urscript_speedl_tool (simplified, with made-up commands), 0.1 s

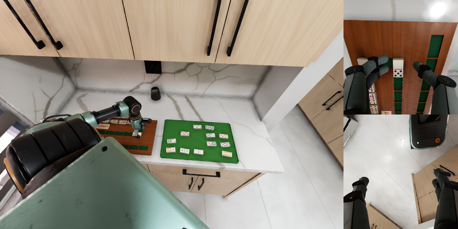R 323 664 -118, 8 99 -6, -73 10 68, 126, tips 0 -75 146, 12 74 147, -12 74 147. L -192 720 468, 0 100 0, -11 0 -99, 49, tips 0 34 146, 12 -33 146, -12 -33 147. Base. Head 40 50. Camera 783, 0 76 65, 100 0 0

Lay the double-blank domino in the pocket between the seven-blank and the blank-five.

right: speedl(in_tool([0.000, 0.000, 0.000, 0.00, 0.00, 0.00]), a=5)
right: rq_move(0)
right: set_thumb([0.000, 0.000, 0.000])
right: set_index([0.000, 0.000, 0.000])
right: set_middle([0.000, 0.000, 0.000])
left: speedl(in_tool([0.184, 0.036, -0.003, 0.00, 0.00, 0.00]), a=5)
left: rq_move(154)
left: set_thumb([0.000, 0.000, 0.000])
left: set_index([0.000, 0.000, 0.000])
left: set_middle([0.000, 0.000, 0.000])
set_base([0.000, 0.000, 0.00])
set_head([0.00, 0.00])
